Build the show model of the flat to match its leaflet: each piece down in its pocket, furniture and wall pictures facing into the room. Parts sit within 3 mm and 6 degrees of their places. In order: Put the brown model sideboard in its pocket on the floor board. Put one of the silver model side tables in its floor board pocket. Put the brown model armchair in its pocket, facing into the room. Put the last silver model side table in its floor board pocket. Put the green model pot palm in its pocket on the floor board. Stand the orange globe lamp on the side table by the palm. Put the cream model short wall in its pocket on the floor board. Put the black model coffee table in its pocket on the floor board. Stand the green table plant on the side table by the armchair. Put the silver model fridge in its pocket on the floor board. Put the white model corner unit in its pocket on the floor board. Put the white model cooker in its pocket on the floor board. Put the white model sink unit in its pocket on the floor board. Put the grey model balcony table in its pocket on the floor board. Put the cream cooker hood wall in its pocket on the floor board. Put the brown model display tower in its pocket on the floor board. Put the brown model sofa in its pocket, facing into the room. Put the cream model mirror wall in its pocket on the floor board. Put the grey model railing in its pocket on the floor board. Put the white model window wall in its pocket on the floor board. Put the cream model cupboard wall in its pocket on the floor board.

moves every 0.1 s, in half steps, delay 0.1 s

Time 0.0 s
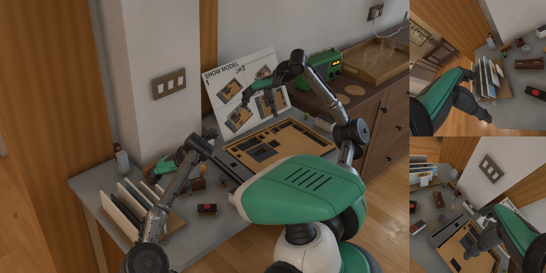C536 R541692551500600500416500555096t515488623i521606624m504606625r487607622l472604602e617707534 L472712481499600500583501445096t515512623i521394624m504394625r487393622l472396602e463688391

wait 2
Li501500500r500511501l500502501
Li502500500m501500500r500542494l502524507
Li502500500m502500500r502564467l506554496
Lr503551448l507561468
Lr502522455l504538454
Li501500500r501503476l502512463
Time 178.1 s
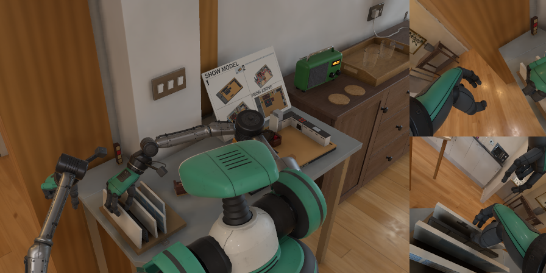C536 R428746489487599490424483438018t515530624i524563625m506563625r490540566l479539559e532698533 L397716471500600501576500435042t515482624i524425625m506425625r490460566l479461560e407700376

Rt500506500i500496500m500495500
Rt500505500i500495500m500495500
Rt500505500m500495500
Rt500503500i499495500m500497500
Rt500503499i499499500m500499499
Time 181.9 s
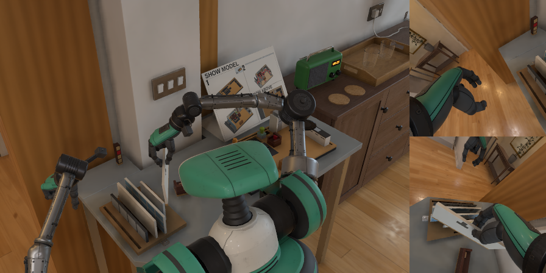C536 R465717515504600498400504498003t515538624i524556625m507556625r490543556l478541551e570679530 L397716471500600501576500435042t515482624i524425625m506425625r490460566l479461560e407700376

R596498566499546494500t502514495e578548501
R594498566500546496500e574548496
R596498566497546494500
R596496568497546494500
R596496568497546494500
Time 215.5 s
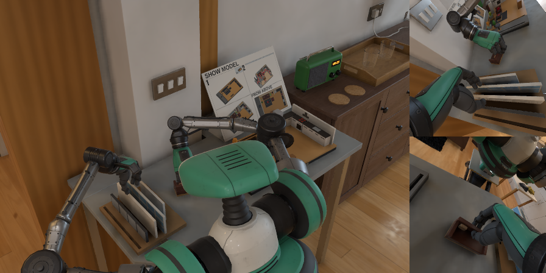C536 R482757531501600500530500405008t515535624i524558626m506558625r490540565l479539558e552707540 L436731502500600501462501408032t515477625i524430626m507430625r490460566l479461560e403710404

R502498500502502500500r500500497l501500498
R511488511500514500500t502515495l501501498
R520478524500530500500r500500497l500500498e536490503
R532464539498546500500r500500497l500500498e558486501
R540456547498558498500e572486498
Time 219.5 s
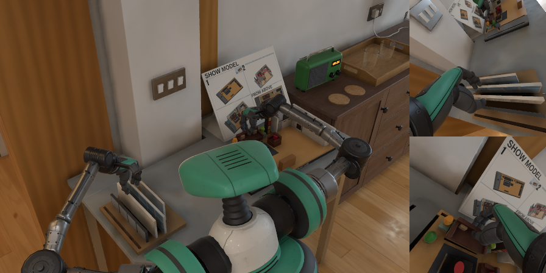C536 R539750600492599507444490582007t515536625i523557626m506558625r490543556l478542551e616716517 L436731502500600501462501408032t515477625i524430626m507430625r490460566l479461560e403710404

R512502497500500498500
R504504502495500492500
R496508504491500485500
R492512505491500485500
R494510505493500489500
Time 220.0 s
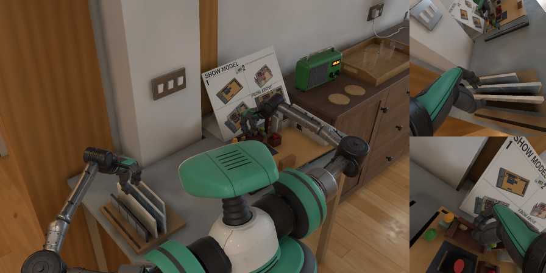C536 R539752600499600503443497582007t515536625i523558626m506558625r490543556l478542551e614715518 L436731502500600501462501408032t515477625i524430626m507430625r490460566l479461560e403710404

R496508502
R498504500500500500500
hold
hold
hold
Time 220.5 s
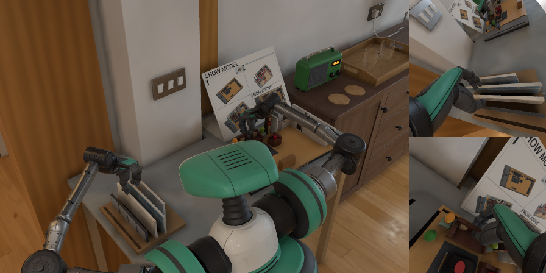C536 R539753600501600502443499582007t515536625i523558626m506558625r490543556l478542551e612715520 L436731502500600501462501408032t515477625i524430626m507430625r490460566l479461560e403710404

R500500500t501508498i499496499m500497499
Rt501500500i500500501m500499500
Rt500499500i500501500m500501500
R500496498t500498500i500501500m500502500
R500484498i500502499m500502499
R500468500t500497500i500503500m500503500
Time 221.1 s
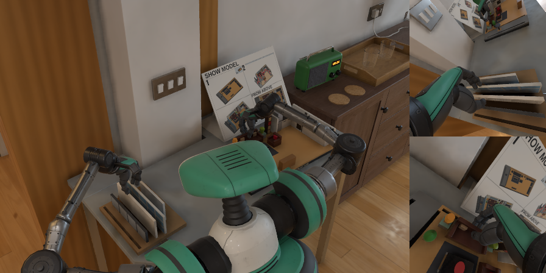C536 R538753600501600502443499582011t515534625i523559626m506560626r490543556l478542551e612715520 L436731502500600501462501408032t515477625i524430626m507430625r490460566l479461560e403710404

R500456500t500494500i500507500m500506500r500498504l501498502
R498452498m500505500r500499503l500499503
R498466498i500503500r500498507l501498506
R500486500i500501499r500500504l500499504
Rr500500504
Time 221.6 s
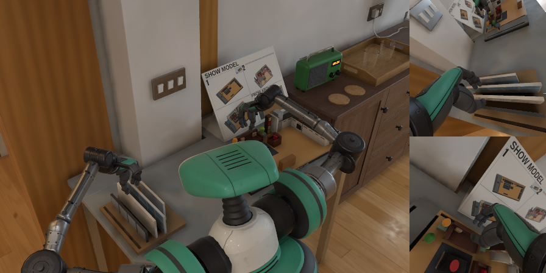C536 R538744600501600502443499582023t515528625i523566626m506566625r490542560l478540554e611713521 L436731502500600501462501408032t515477625i524430626m507430625r490460566l479461560e403710404

Rr500500502l500500502
Rr500500502
hold
R491498489500494500500t500502499i500499500m500499500r500499502l501499502 L489500491
R473496472500486500500t501507499m500498500l501499501 L470500475
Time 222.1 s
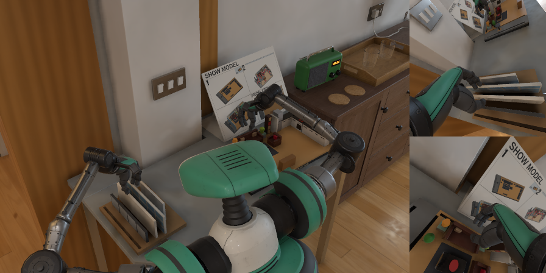C536 R538744600501600502443499582024t515527625i523566625m506566625r490542564l478540558e611713521 L436731502500600501462501408032t515477625i524430626m507430625r490460566l479461560e403710404

R451496450500478500500t500503500l500500501 L446500455
R432494432500470500500t500502500 L425500440
R421494421500462500500t500506498i500496499m500496498r500500499l500500499 L414498431
R416492417498460500500t500500499i501500500m501500500r500500501l501500500 L409500428
R416494417498460500500t500504499i500499500m500498500r500500499 L409500428e510502431
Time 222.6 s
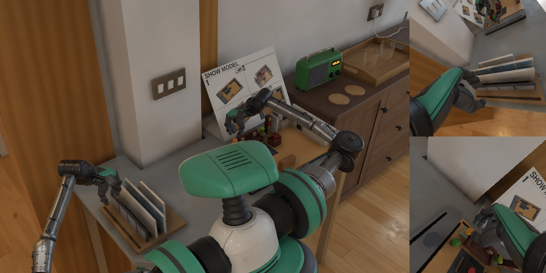C536 R523743585501600502425499566013t515534623i523563625m506562624r490540565l478539559e610713522 L419731488500600501462501408032t515477625i524430626m507430625r490460566l479461560e402713391

R416494417498460500500t501507498i499498499m500497499r500500497l500501498 L410500430e513498437
R419494419498460500500t501512497i499495499m499495498r500500497l500500497 L416498435
R419494419498462502500t501509497m500496498r500500497l501500497e468482525 L429500442
R418496417500462502500t499490503i501501502m500503502r500500502l500500502e462480525 L450500458
R416494417500460500500r500500502l500500502e456478528 L476498480
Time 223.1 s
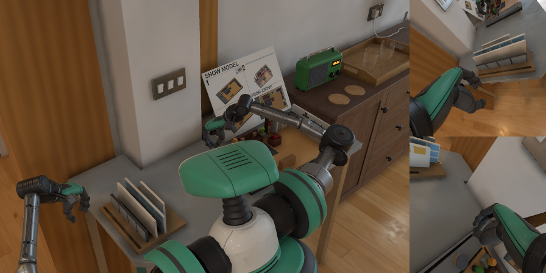C536 R502742563501600501407500537000t516544620i523560624m506558623r490540562l479539556e604710527 L399732472500600501462501408032t515477625i524430626m507430625r490460566l479461560e406713376

R418494417498460500500i501503501e448478529
R419494419498462500500r500500502l500500501e442478529
R419494419498462502500t500499500l500500501e436478528
R416496417498460500500
R417494419500460500500
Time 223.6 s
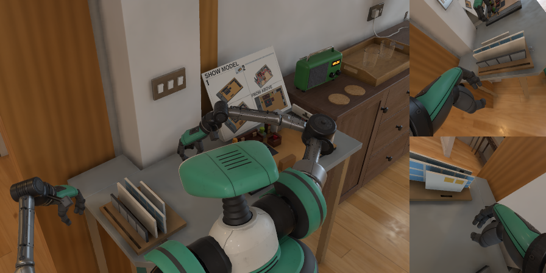C536 R481740542500600501400500502017t515531624i524563625m506562625r490540566l478539559e590704534 L397731470500600500462500408032t515477625i524430626m507430625r490460566l479461560e406714375

R416494417500462500500
R418494417498462502500e411484516
R418494417498462502500e407484510
R419494419500460502500e404486504
R418494417500460500500
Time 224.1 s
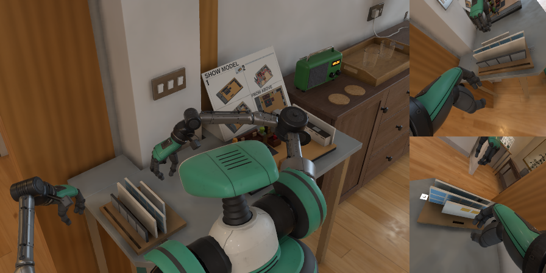C536 R460739521501600501405501468017t515531624i524563625m506562625r490540566l478539559e567700539 L397731470500600500462500408032t515477625i524430626m507430625r490460566l479461560e406713375

R421494421498462500500
R425496424498466500500
R434496433500470502500e412500482
R447494446500474502500e430496480
R467496465500484502500
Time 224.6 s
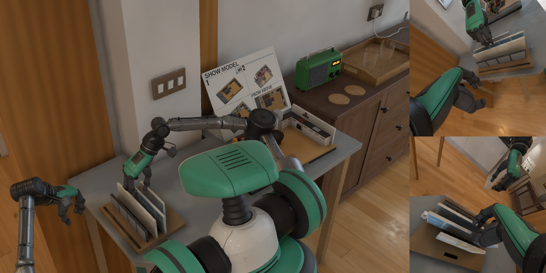C536 R441738502501600501419501441017t515531624i524563625m506563625r490540566l478539559e542700536 L397732471500600500462500408032t515477625i524430626m507430625r490460566l479461560e406713375

R484498483
R498500496500498502500
hold
hold
hold
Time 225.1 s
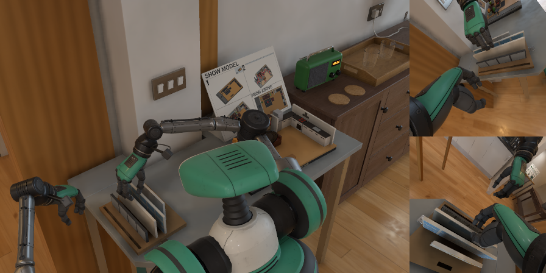C536 R438738498500600501423501436017t515531624i524563625m506563625r490540566l478539559e536699534 L397731471500600500462500408032t515477625i524430626m507430625r490460566l479461560e406713375

R500518498
R500536498498502500500
R500544498
R500536500
R500520500
hold
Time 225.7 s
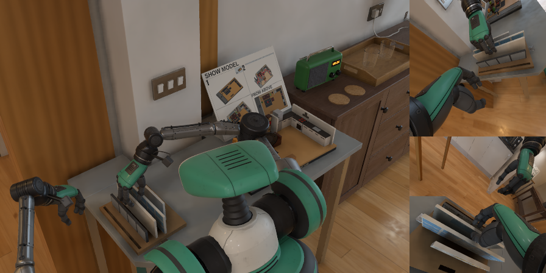C536 R438745498500600500422500437017t515531624i524563625m506563625r490540566l478539559e536703535 L397731471500600500462500408032t515477625i524430626m507430625r490460566l479461560e406713375

hold
hold
Rt500505500i500495500m500495500
hold
Rt500505500i500494500m500495500
Rt500505500i500494500m500495500
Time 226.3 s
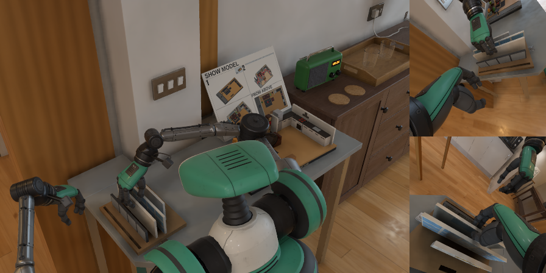C536 R438746498500600500422500437010t515534624i524560626m506559626r490540566l478539559e536704535 L397731471500600500462500408032t515477625i524430626m507430625r490460566l479461560e406713375

Rt500505500i500494500m500495500
Rt500501500i499497500m500499500
Rt501507497i499497498m500498498r500500499
Rt501513495i498495497m500496497r500500497l501500498
Rt502516494i498494497m500493496
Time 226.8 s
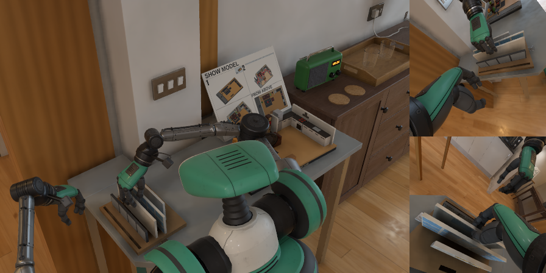C536 R438746498500600500422500437005t515536625i524555626m506556626r490540566l478539559e536704535 L397731470500600500462500408032t515477625i524430626m507430625r490460566l479461560e406713375

Rr500500497l501500497
Rt501514495i499493497r500500497
Rm499493497r500500497l500500498
Rr500500497l500500498
hold
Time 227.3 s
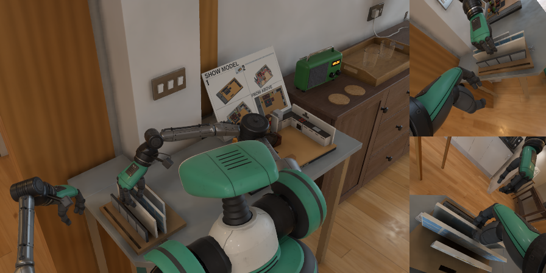C536 R438746498500600500422500437003t515537624i524556625m507556625r490540561l479539555e536704535 L397731471500600500462500408032t515477625i524430626m507430625r490460566l479461560e406713375

Ri498493498r500500497l500501498
R500484500
R500460500r500501498l500501498
R500430498e499466492
R500406498e493456487
R503392506r499501499l500501499e493454485
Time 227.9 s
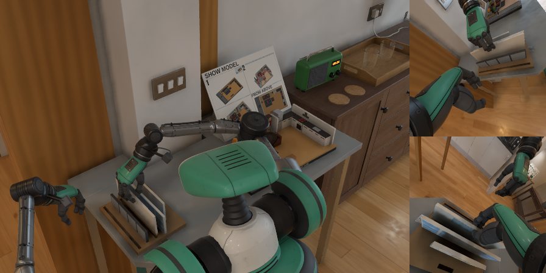C536 R438739498500600500422500437003t515537624i524556626m506556625r491541558l479541552e536701535 L397731471500600500462500408032t515477625i524430626m507430625r490460566l479461560e406714375

R509392515502504500500e499456486
R522420540502514498500e518466496
R536460571502524496500r500501499e543482508
R548494594501532494500e560496517
R553504602501534494500e568504518
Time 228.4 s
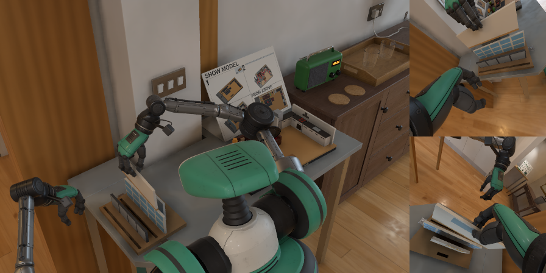C536 R441718506501600501417501444003t515537624i524556626m506556625r490542557l478542552e539691533 L397732470500600500462500408032t515477625i524430626m507430625r490460566l479461560e406714375

R557506601501534494500e564504515
R559506599501534494500e563502511
R559506597501534494500e559506509
R561504595501534494500e559506505
R564506595499536494500e554506503
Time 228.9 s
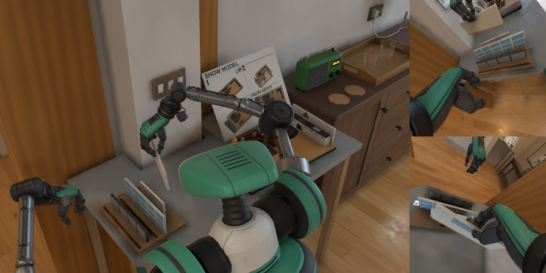C536 R457720535507600500404507474003t515537624i524556626m506556625r490542556l478542551e558693537 L397731471500600501462500408032t515477625i524430626m507430625r490460566l479461560e406713375

R566506593499536494500e550506502
R568504592499536494500e548506500
R570506590499536494500e546506498
R574506588499536494500e544504496
R576506586499536492500e542506494
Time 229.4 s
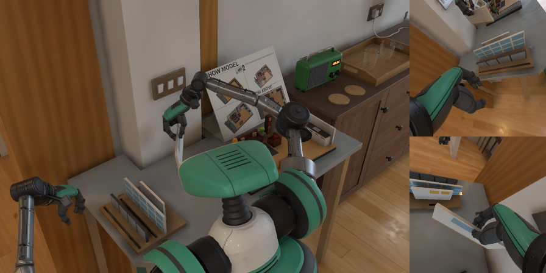C536 R473721556511599497401511503003t515537624i524556626m506556625r490542556l478542551e569694537 L397731471500600500462500408032t515477625i524430626m507430625r490460566l479461560e406713375

R578504584499536492500e538508495
R580506583497536494500e534508495
R581506581497536494500e534506493
R583506579497536494500e530506493
R585504577497536494500e526506494
